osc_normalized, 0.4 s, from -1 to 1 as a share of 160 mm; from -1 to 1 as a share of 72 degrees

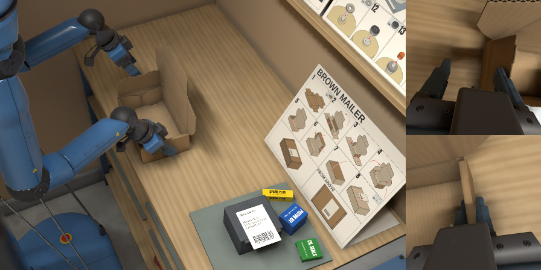R 456 -92 26, 56 -3 -83, -5 -100 0, 13. L 455 182 132, 46 -11 -88, -9 -99 8, 75. Base. Camera 95 -1051 1255, 29 59 -75, 90 -43 1

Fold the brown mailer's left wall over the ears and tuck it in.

[0.000, 0.000, 0.000, 0.000, 0.000, 0.000, 0.91, 0.007, -0.233, -0.121, 0.055, -0.003, 0.032, -0.59, 0.000, 0.000, 0.000]
